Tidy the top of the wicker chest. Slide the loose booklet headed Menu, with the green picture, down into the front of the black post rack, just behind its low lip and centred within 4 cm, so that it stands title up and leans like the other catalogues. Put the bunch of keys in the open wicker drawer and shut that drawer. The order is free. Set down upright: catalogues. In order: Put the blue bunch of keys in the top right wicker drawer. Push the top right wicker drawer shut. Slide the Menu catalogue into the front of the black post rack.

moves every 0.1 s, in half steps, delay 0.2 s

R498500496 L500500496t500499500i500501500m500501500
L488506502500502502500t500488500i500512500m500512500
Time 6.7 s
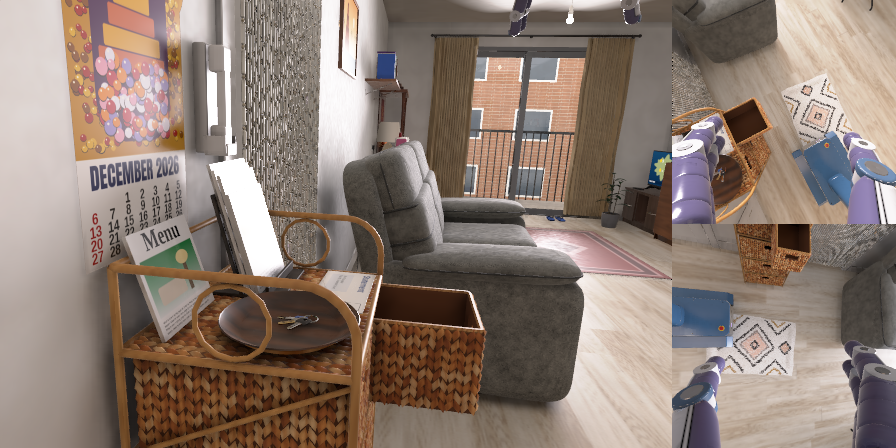C513 R693481396471591529512474596126t500425646i512574647m488574647e693423294 L583464422526591533576501435126t500575645i512426647m488426647e556421318

L472522512500506504500i500512500m500512500
L452538524500510504500t500489500i500511500m500511500
L436552534498512506500t500493499i500511499m500511499
L426562538498514510500t500494500i500511500m500511500
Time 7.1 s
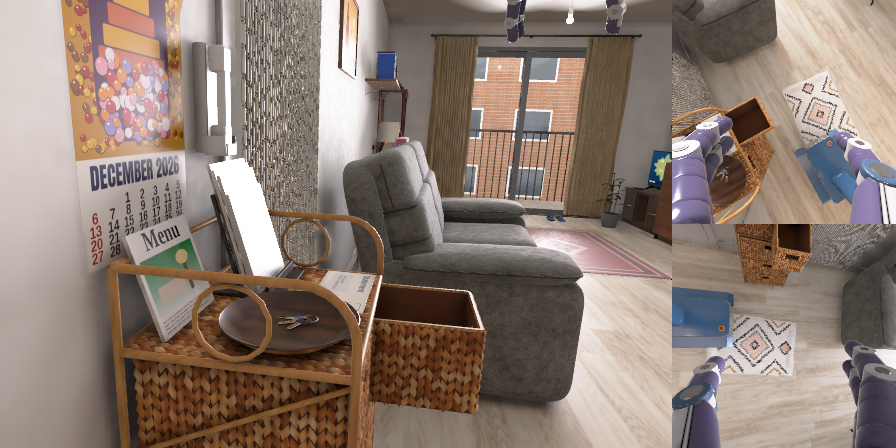C513 R693481395470591529512474596126t500425646i512574647m488574647e693423294 L578468425526591531573503432108t500563646i512438647m488438647e552422322

R500498496 L422566538498516510500t500494500i500511500m500511500
L424566532498514510500t500494500i500512500m500512500
L424568526500514510500t500493500i500512500m500512500
L424570522500512512500t500492500i500512500m500512500
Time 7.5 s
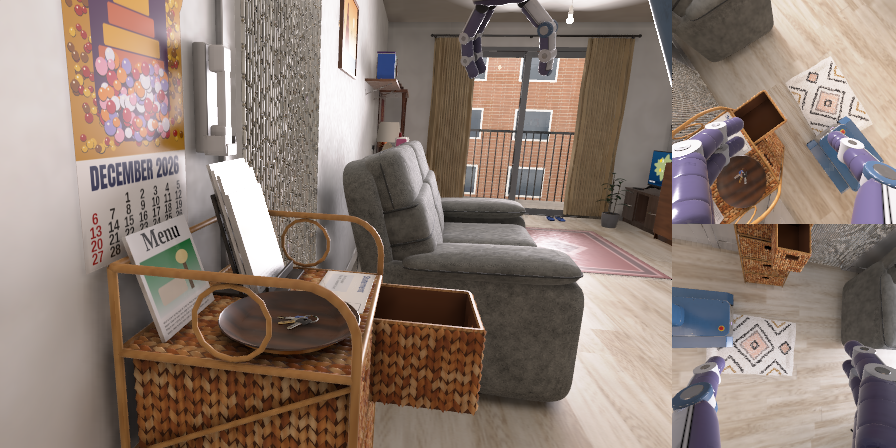C513 R693481396471591529512474596126t500425646i512574647m488574647e693423294 L563482434523594526564505424087t500556646i512451647m488451647e542428332

L420574520498512512500t500491500i500505500m500505500
L422574516496512510500t500491500i500505500m500505500
L422574512496512510500t500491500
L424574506496512510500t500491500
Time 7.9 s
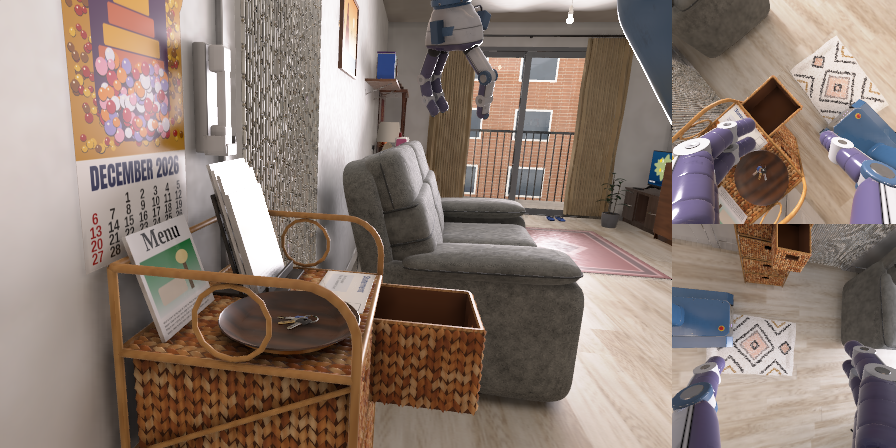C513 R693481396471591529512474596126t500425646i512574647m488574647e693423294 L546498439519596522556508417067t500546646i512461647m488461647e533435340

L424576498494512510500t500498500i500505500m500505500
L422576494494510510500t500491499i500510499m500510499
L424576490494510510500t500496499i500503499m500503499
L424576486494512510500t500499500i500497500m500497500
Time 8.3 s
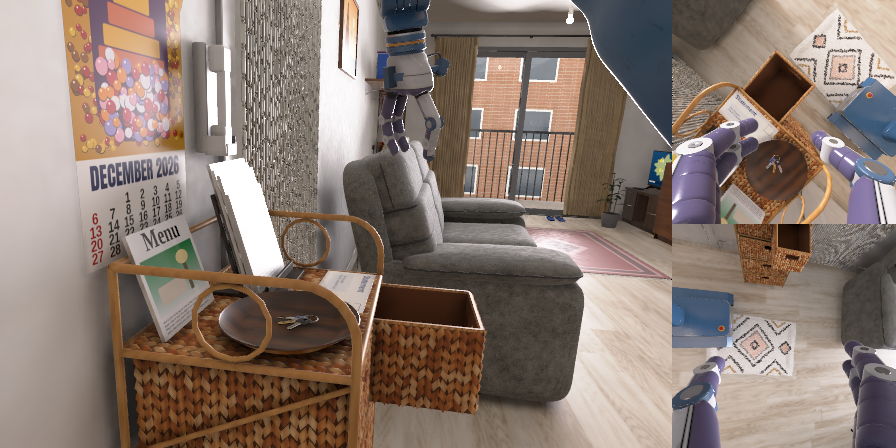C513 R693481396471591529512474596126t500425646i512574647m488574647e693423294 L530515441515597517547508412054t500538646i512467647m488467647e525444346

L424576482494512512500
L426574478494510510500
L424574472492510510500
L426572466492510510500
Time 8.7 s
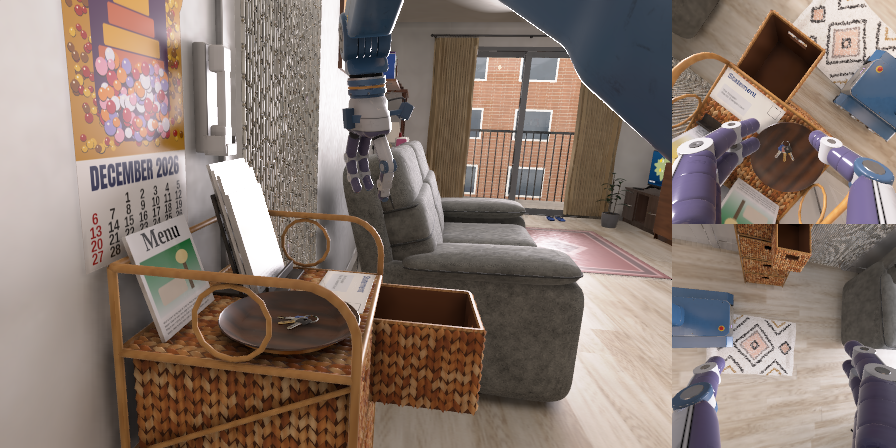C513 R693481396471591529512474596126t500425646i512574647m488574647e693423294 L514532439510599511538506408055t500537646i512465646m488465646e517453350

L426570462492510510500
L426572460492510510500
L428572460490510510500
L440574464492508508500
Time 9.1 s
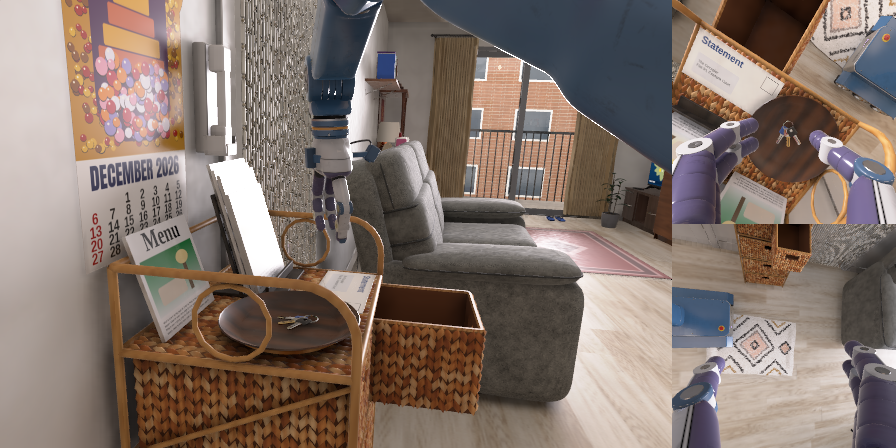C513 R693481396471591529512474596126t500425646i512574647m488574647e693423294 L499548433505600505530503405056t500537646i512464647m488464647e510462351

L456574470494506506500
L472564478496504506500
L486550482
L496530488
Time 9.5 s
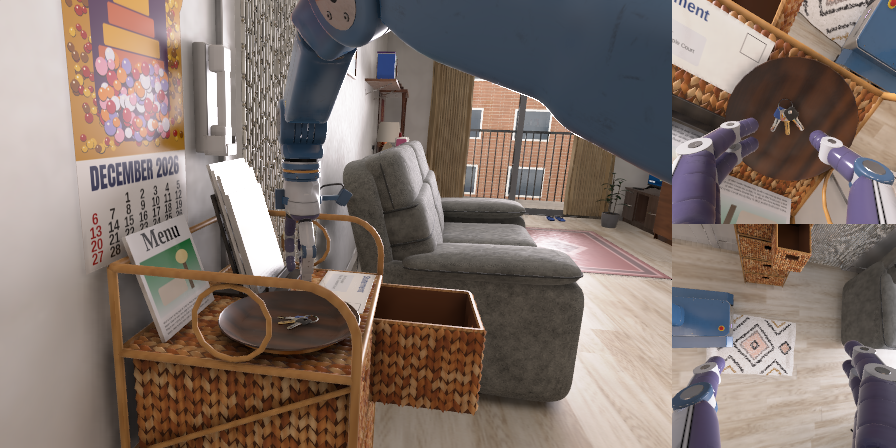C513 R693481396471591529512474596126t500425646i512574647m488574647e693423294 L489565429501600499525499403056t500537646i512464647m488464647e508471354

hold
hold
hold
hold
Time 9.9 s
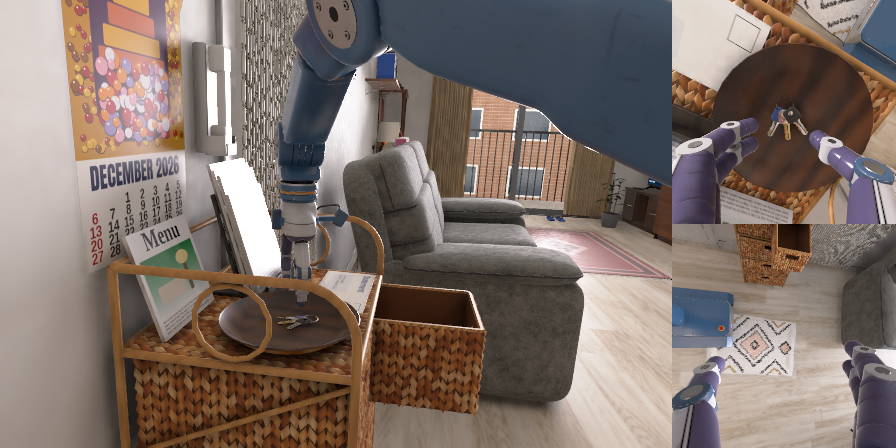C513 R693481396471591529512474596126t500425646i512574647m488574647e693423294 L488569429500600499524499403056t500537646i512464647m488464647e508473355

hold
hold
L498494486
hold
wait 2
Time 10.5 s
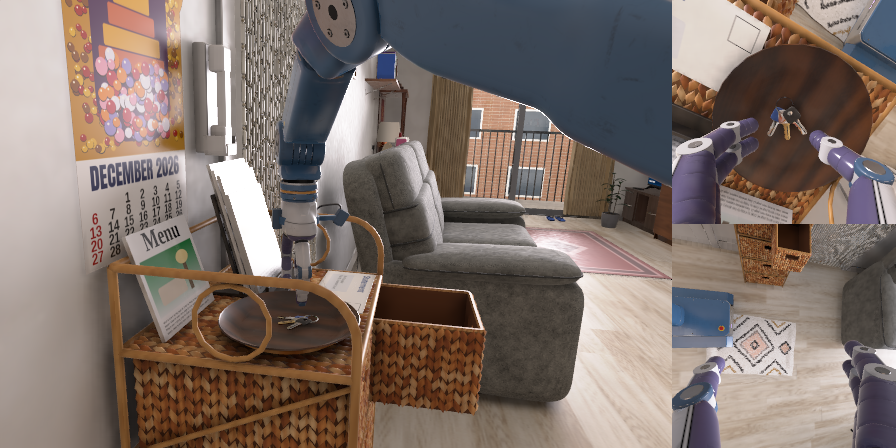C513 R693481396471591529512474596126t500425646i512574647m488574647e693423294 L488569428500600500524500403056t500537646i512464647m488464647e508472355

L498514484500500500500
L498534480500502500500
L498540482
L498538484
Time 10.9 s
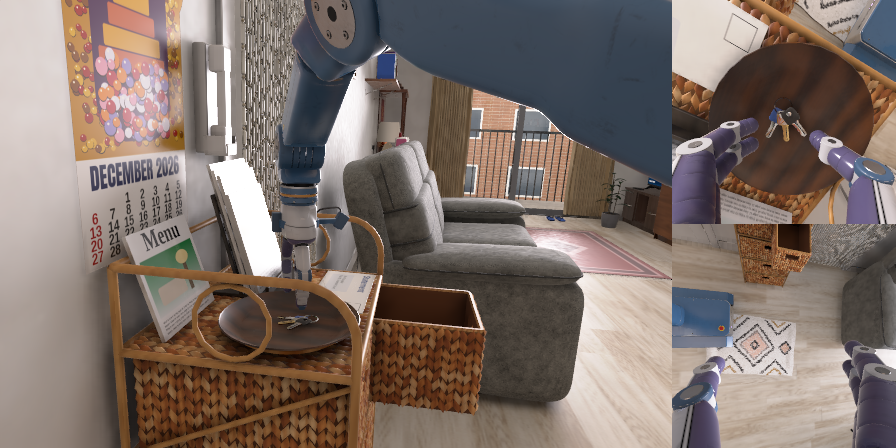C513 R693481396471591529512474596126t500425646i512574647m488574647e693423294 L488573427500600500523500403056t500537646i512464647m488464647e508474355

L498528488
L500520488
L498508488
hold
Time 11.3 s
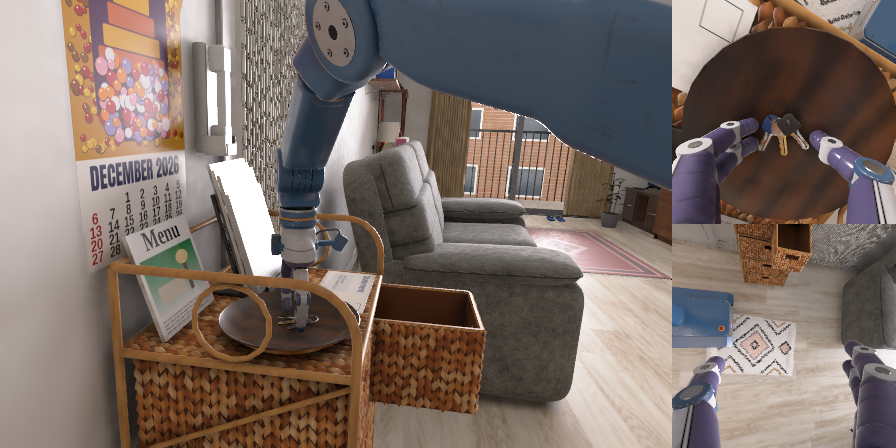C513 R693481396471591529512474596126t500425646i512574647m488574647e693423294 L489580427500600500523500403056t500537646i512465646m488465646e509477358

hold
hold
Lt500495500i500505501m500505501
Li500505500m500505500
Lt500495500
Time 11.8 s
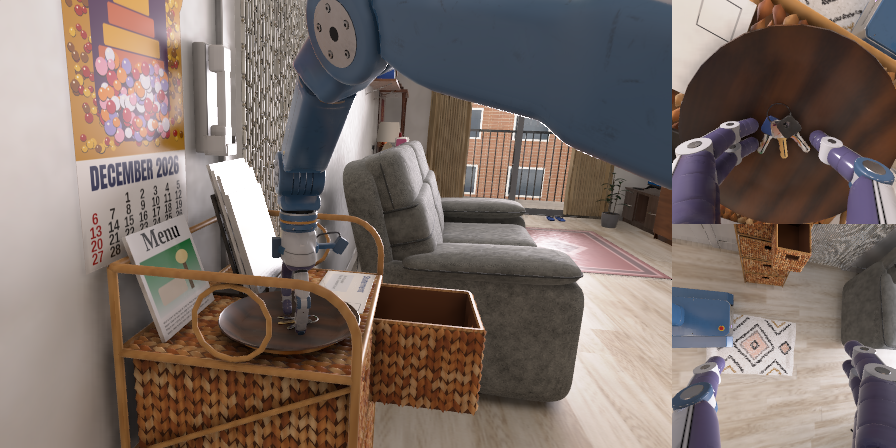C513 R693481395471591529512474596126t500425646i512574647m488574647e693423294 L489580427500600500523500403056t500537646i512464646m488464646e508477357

Lt500495500i500505500m500505500
Lt500495500i500505500m500505500
Lt500495500i500505500m500505500
Lt500494500i500505500m500505500
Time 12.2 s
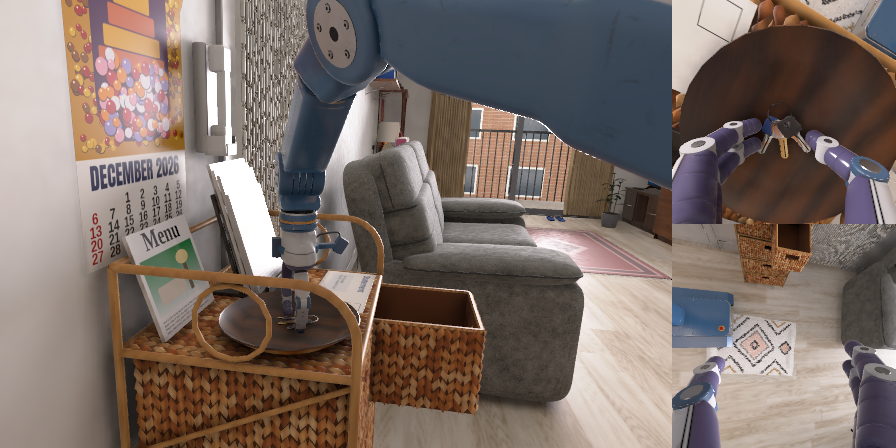C513 R693481395471591529512474596126t500425646i512574647m488574647e693423294 L489580427500600500523500403046t500531646i512469647m488468646e508477358

Lt500494500i500505500m500505500
Lt500499500i500505500m500505500
Li500505500m500501500
Lt500498499i500501500
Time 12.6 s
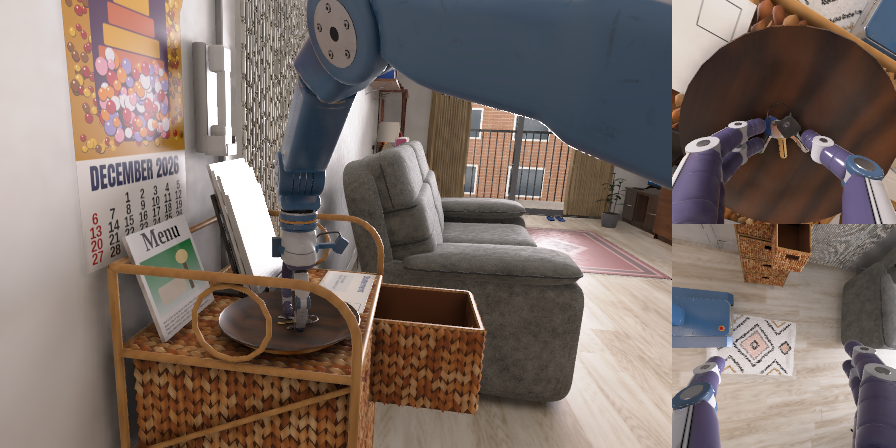C513 R694481395471591529512474596126t500425646i512574647m488574647e693423294 L489580427500600500523500403038t500527646i512473647m488471647e509477358

L498500488t500487496i500507498m500507498
Lt500478492i500514496m500514496
Lt500473489i500520493m500521494
Lt500478491i500519494m500519495
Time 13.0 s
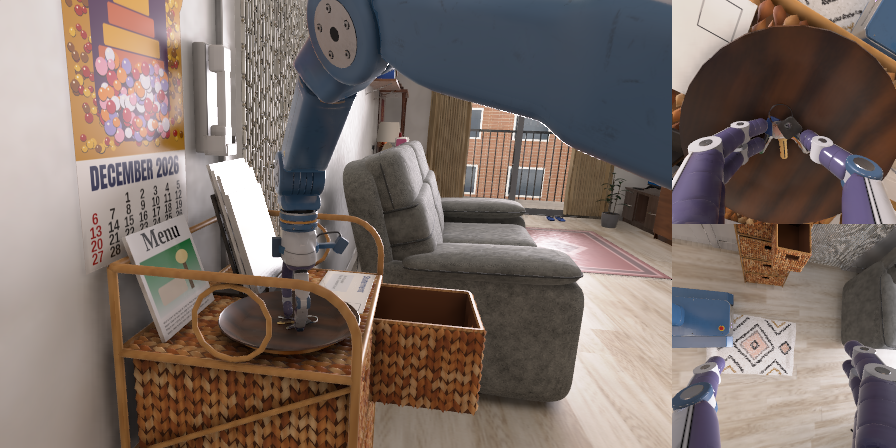C513 R693481395471591529512474596126t500425646i512574647m488574647e693423294 L489580427500600500523500403031t500522644i512475646m488473646e509477358

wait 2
Lm500518494
L496498488
L498488488
L500472490
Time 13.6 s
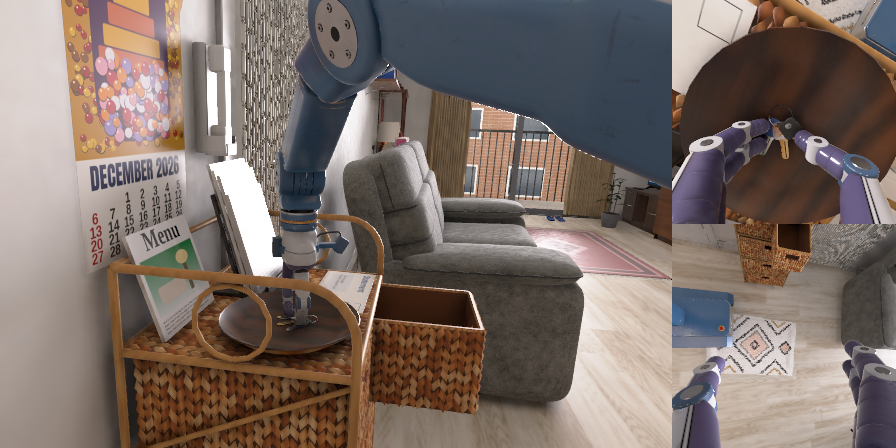C513 R694481395471591529512474596126t500425646i512574647m488574647e693423294 L489580427500600500523500403028t500520644i512476646m488474646e509477358

L510450496502494500500
L520438500506490500500
L522442502506488500500
L516456500504490500500
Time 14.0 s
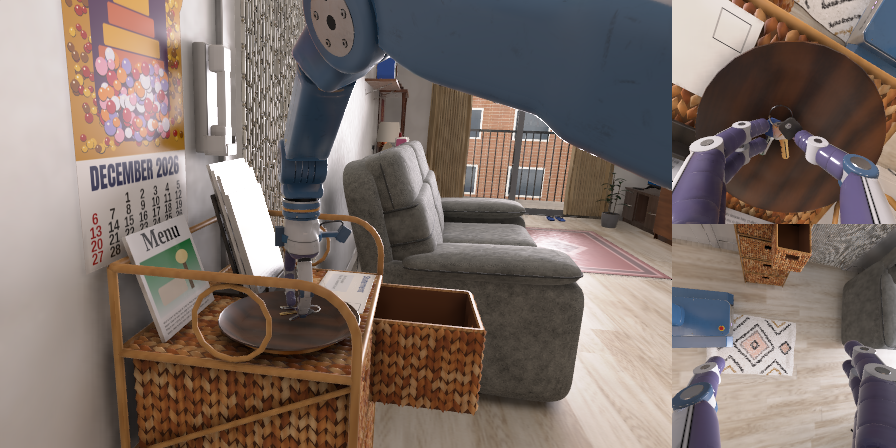C513 R693481396471591529512474596126t500425646i512574647m488574647e693423294 L491573428501600502526502403028t500520644i512476646m488474646e508472355

L508476496
hold
hold
hold
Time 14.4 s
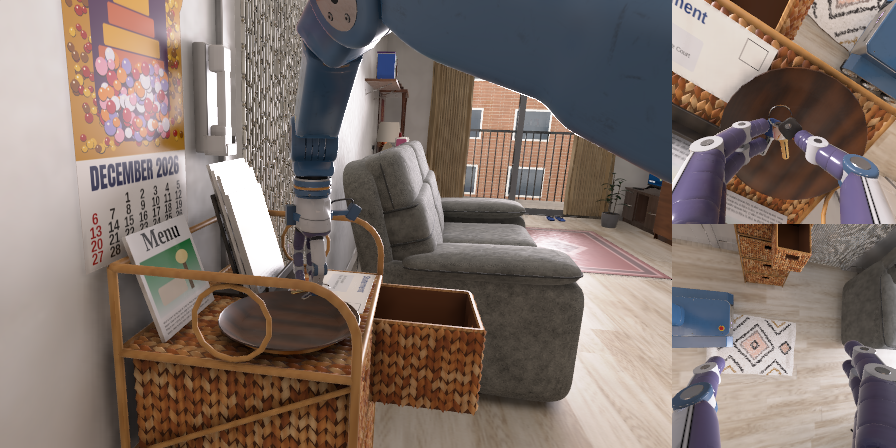C513 R693481396471591529512474596126t500425646i512574647m488574647e693423294 L494567430501600504530504405028t500520644i512476646m488474646e508469353

L516496498504492498500
L538498508512484498500
L562500520518478498500
L576500526522476496500
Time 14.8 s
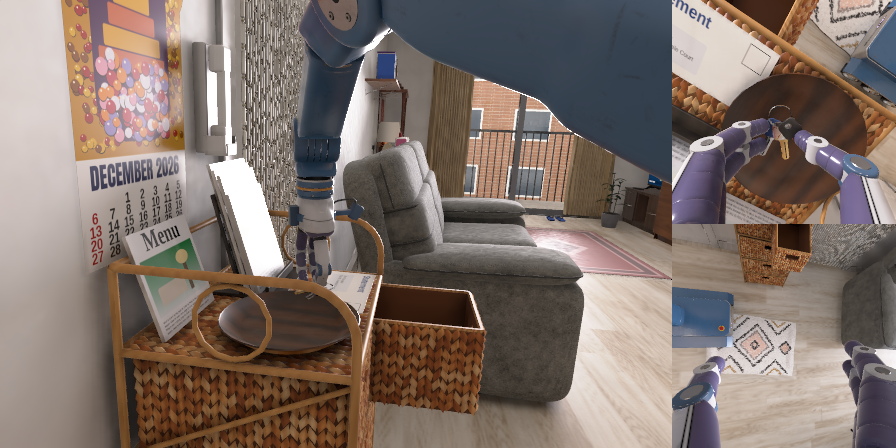C513 R693481396471591529512474596126t500425646i512574647m488574647e693423294 L498568432502600508535507407028t500520644i512476646m488474646e509468354

L586500530524472496500
L586502530524472496500
L588504532524472494500
L590506532526472494500
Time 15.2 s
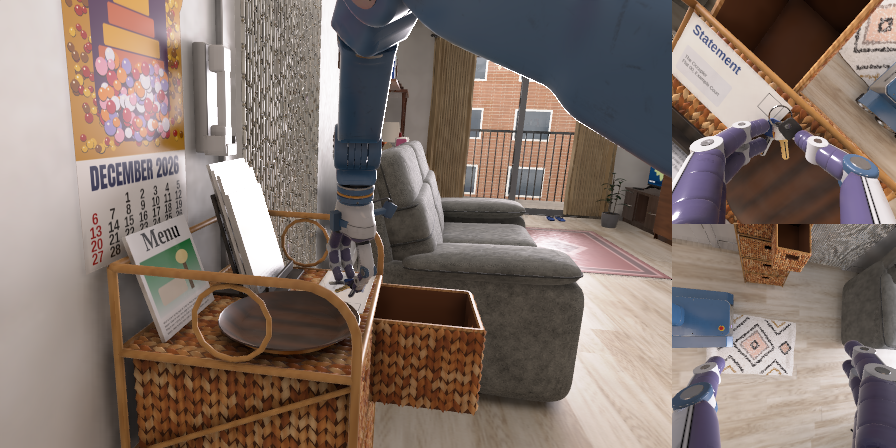C513 R693481396471591529512474596126t500425646i512574647m488574647e693423294 L516568441501597524552520417028t500520644i512476646m488474646e516463356

L588514532524472494500
L588528530518472494500
L580550528510476494500
L568570526502482496500
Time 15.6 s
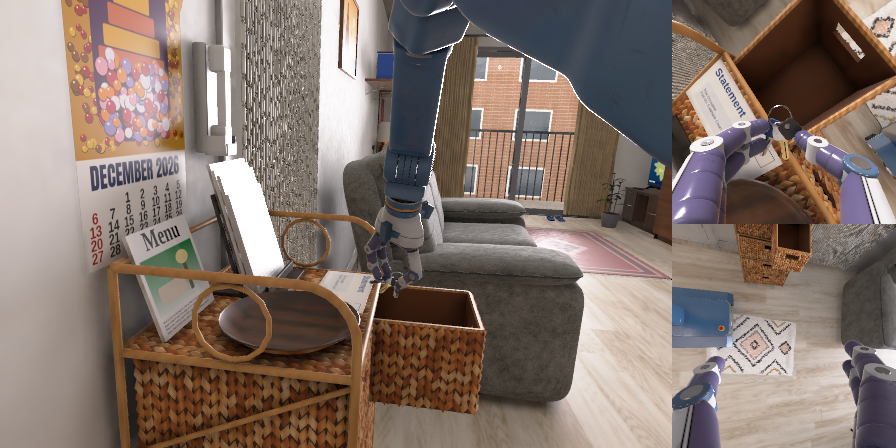C513 R693481395471591529512474596126t500425646i512574647m488574647e693423294 L535572450498592539569529433028t500520644i512476646m488474646e532461364

L554586522496488496500
L542590518494492496500
L528592516496494496500
L518590516
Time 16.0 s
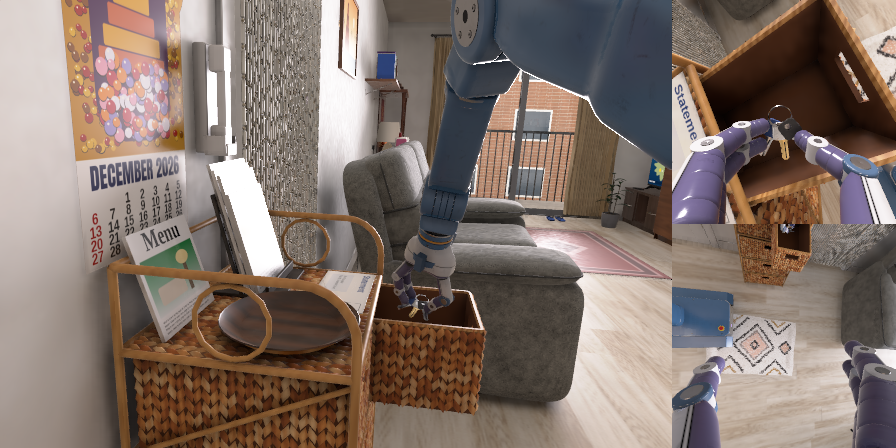C513 R693481396471591529512474596126t500425646i512574647m488574647e693423294 L547589457497593537576526440028t500520644i512476646m488474646e547475375

L508586516500500498500
L500584514
L498578508500500500500
L498572498500500500500
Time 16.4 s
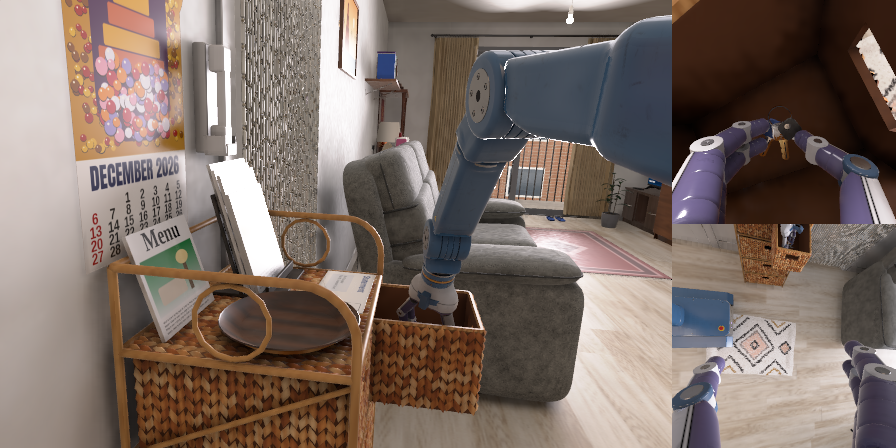C513 R693481396471591529512474596126t500425646i512574647m488574647e693423294 L550609462498594535577524441028t500520644i512476646m488474646e553496379

L500554488500500500500
L500532484500500500500
L498510484
L498504480
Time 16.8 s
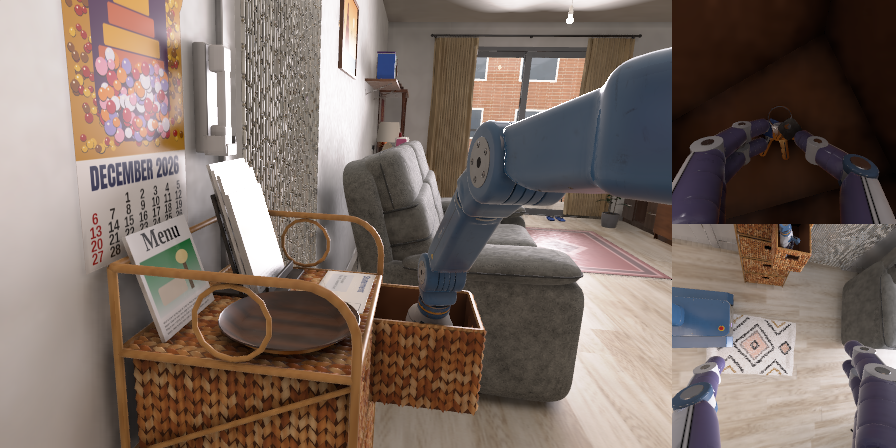C513 R693481396471591529512474596126t500425646i512574647m488574647e693423294 L550622463498594534577523441028t500520644i512476646m488474646e555512378

hold
hold
hold
L498500476
Lt500482493i500516495m500516496
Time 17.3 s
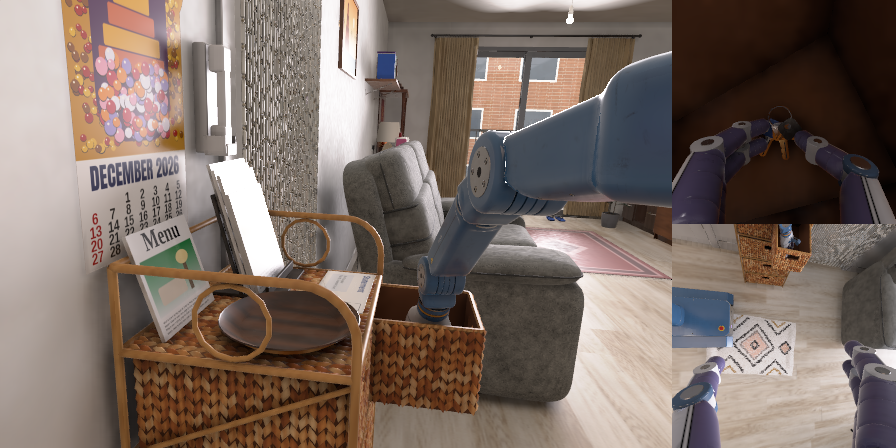C513 R693481396471591529512474596126t500425646i512574647m488574647e693423294 L550622464498594535577524441028t500520644i512476646m488474646e555513378

L498502472t500495498i500506497m500507498
Lt500509501i500495499m500496500
Lt500514502i500491500m500493501
hold
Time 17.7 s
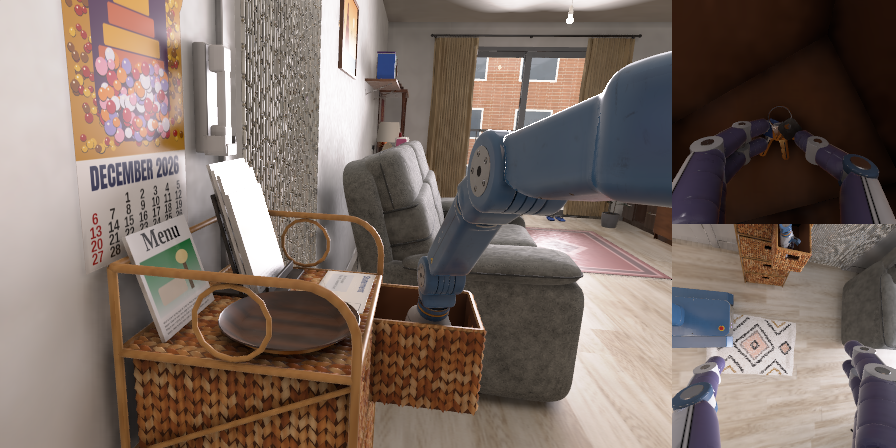C513 R693481396471591529512474596126t500425646i512574647m488574647e693423294 L550622464498594535577524441025t500519643i512478645m488477645e555513378

L500504474m500494501
hold
hold
L498488476
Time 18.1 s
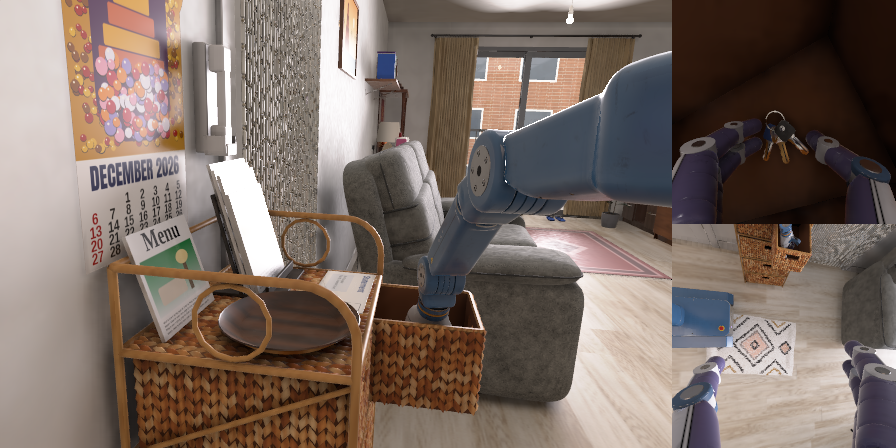C513 R693481396471591529512474596126t500425646i512574647m488574647e693423294 L550622464498594535577524441049t500534646i512468646m488468647e555513378

L498464476500500500500
L496434476502498502500
L498416470500498504500
L498404468502496508500
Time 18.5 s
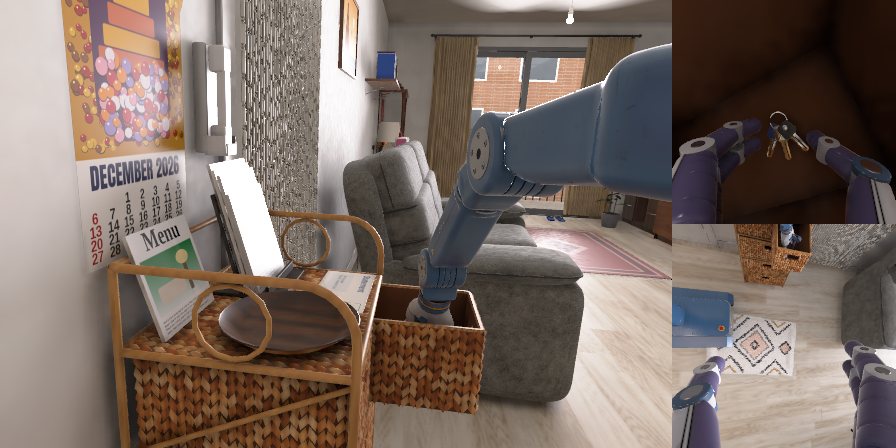C513 R693481396471591528512474596126t500425646i512574647m488574647e693423294 L550614463497593537577525442049t500534646i512467646m488467647e554502379

L498394472506492512500
L498388476508490514500
L502390476508488516500
L522402476510488518500
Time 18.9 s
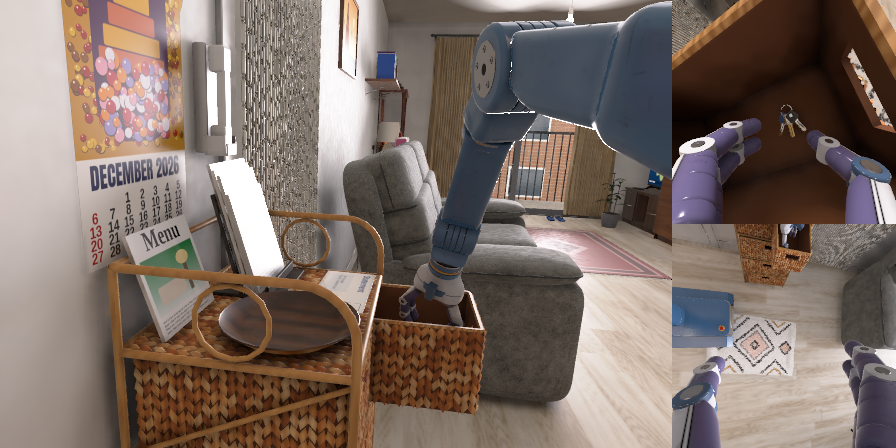C513 R693481396471591528512474596126t500425646i512574647m488574647e693423294 L550593459491591540578532446049t500534646i512467646m488467647e553478376

L554426474512488518500
L584456476512488518500
L602484482510490514500
L610502483510492512500
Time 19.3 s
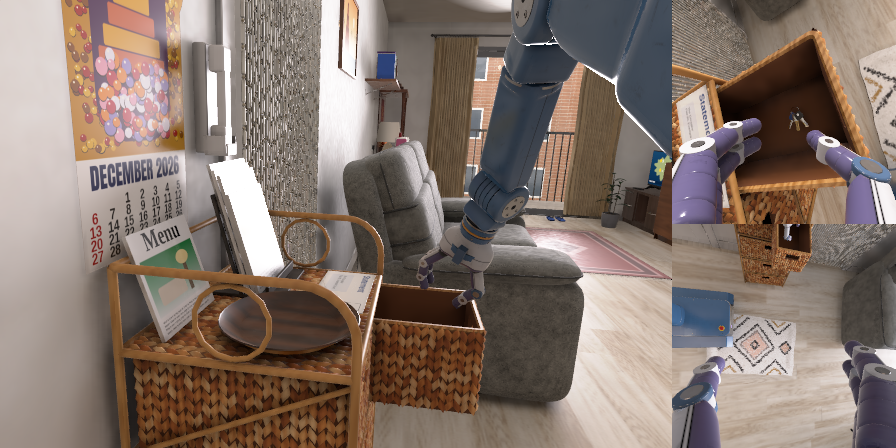C513 R693480395471591529512474596126t500425646i512574647m488574647e693423294 L561577455477586546577545455050t500534646i512467646m488467647e566464371

L612508483510492510500
L602520484510492510500
L590544486510492512500
L562572490510492512500
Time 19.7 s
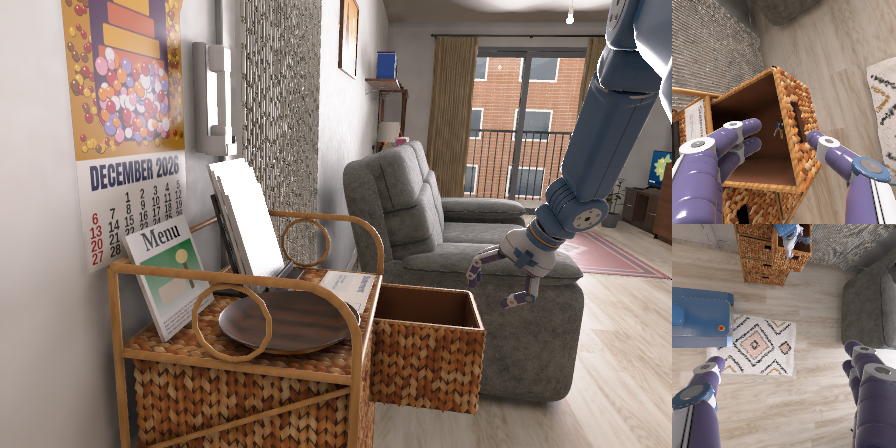C513 R693481396471591529512474596126t500425646i512574647m488574647e693423294 L584579454467580550576554463050t500534646i512467646m488467647e589470368

L524594496510492512500
L498604498510494512500
L488608498510494510500
L476588498510494508500
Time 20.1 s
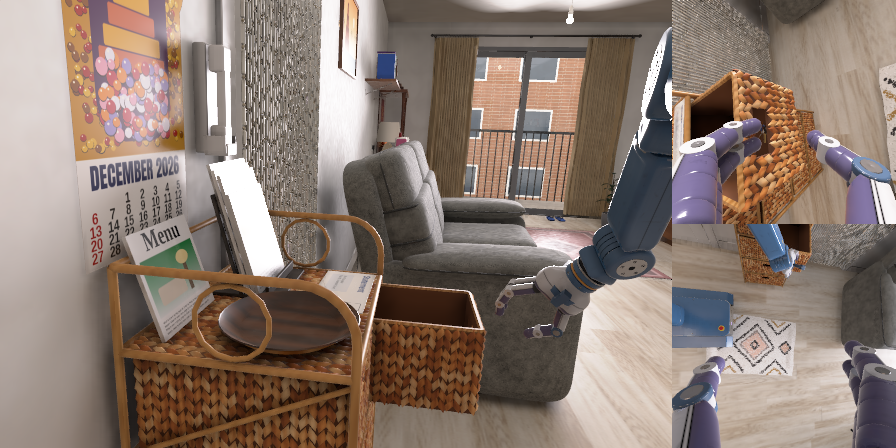C513 R693481396471591529512474596126t500425646i512574647m488574647e693423294 L592597453456573552572563472050t500534646i512467646m488467647e596492370

L460556498508496506500
L448528500504498504500
L442508502502500502500
L434496504
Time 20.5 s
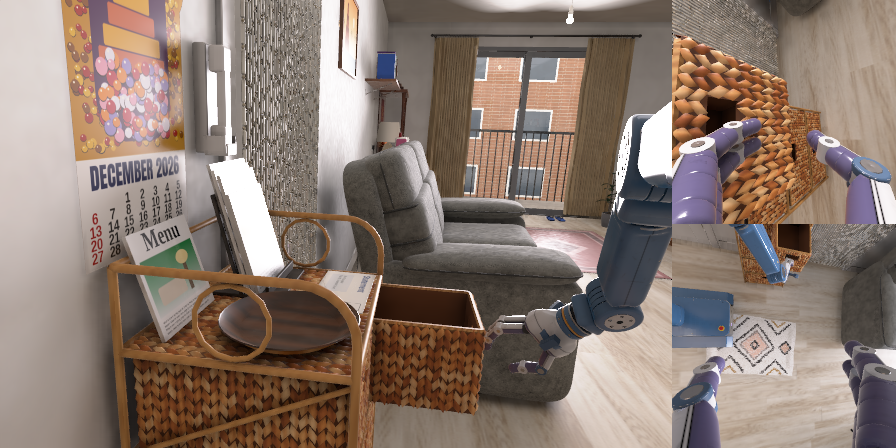C513 R693481396471591529512474596126t500425646i512574647m488574647e693423294 L585612455451569553570568477050t500534646i512467646m488467647e592508372

L418494506
L408496508m500496501
L402496510m500494501
L400496508m500493501
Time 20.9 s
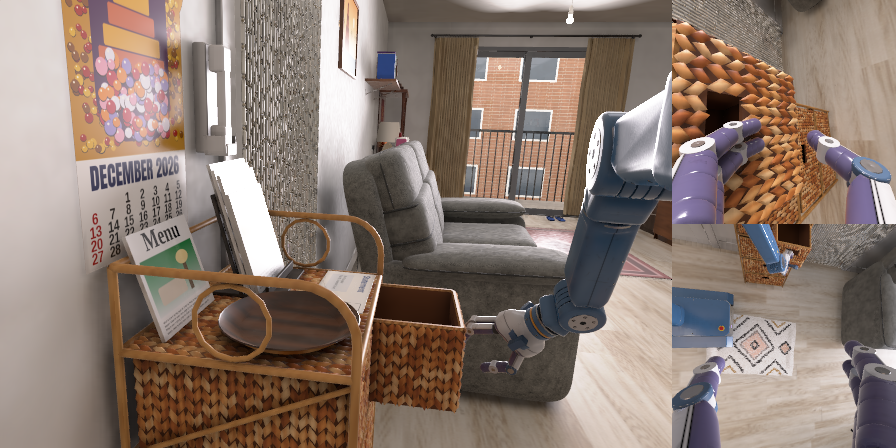C513 R694481396470591529512474596126t500425646i512574647m488574647e693423294 L571612457451568554569568477048t500534646i512467646m488471646e584506375

L398494508
L404494506m500492501
L412494506m500491501
L424494502m500491501
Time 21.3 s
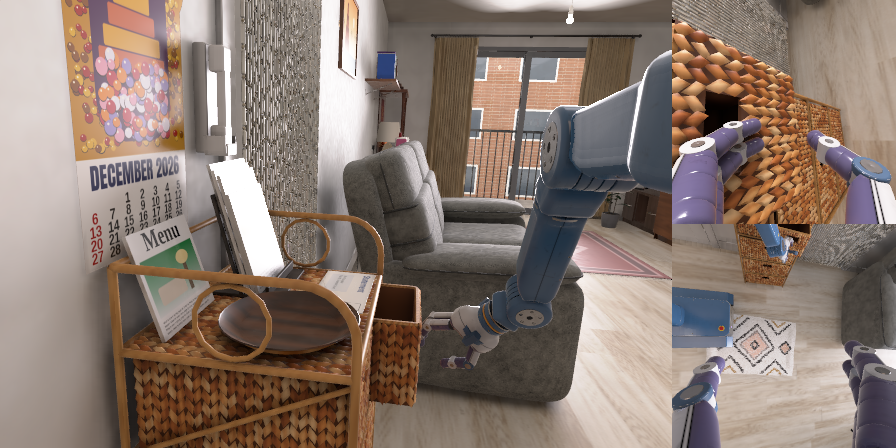C513 R693481396470591529512474596126t500425646i512574647m488574647e693423294 L551612461451569554570568477048t500534646i512467646m488470646e572505378

L440494498m500491501
L454492496m500491501
L462492494m500491501
L470492492
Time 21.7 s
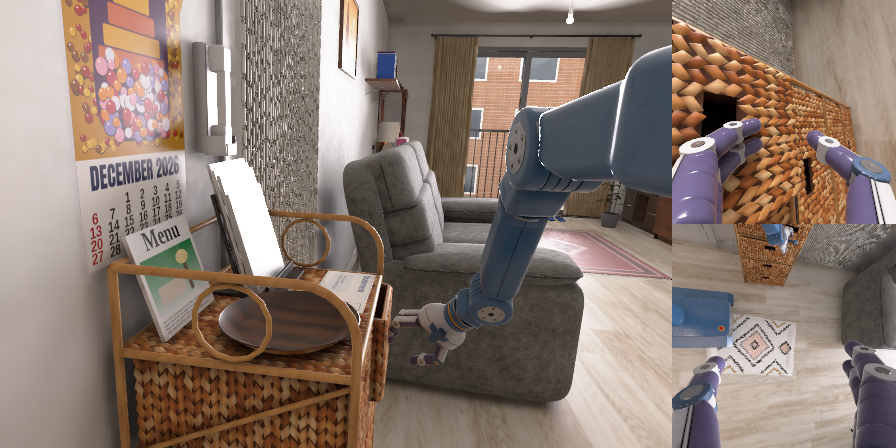C513 R693481396471591529512474596126t500425646i512574647m488574647e693423294 L539612463451569554570568477049t500534646i512467646m488468646e564506379

L476492492
L482492490
L484494490
L486494490
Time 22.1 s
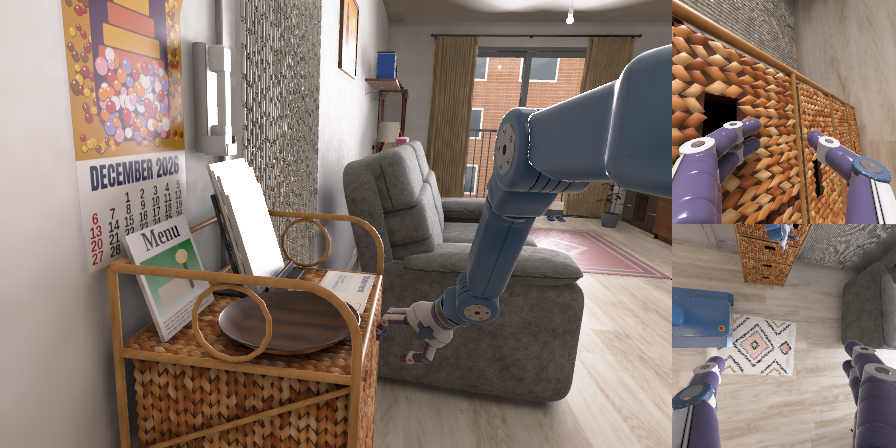C513 R693481396471591529512474596126t500425646i512574647m488574647e693423294 L535612464451568554570568477050t500534646i512467646m488466647e562506379

hold
L488496488
Lm500490502
hold
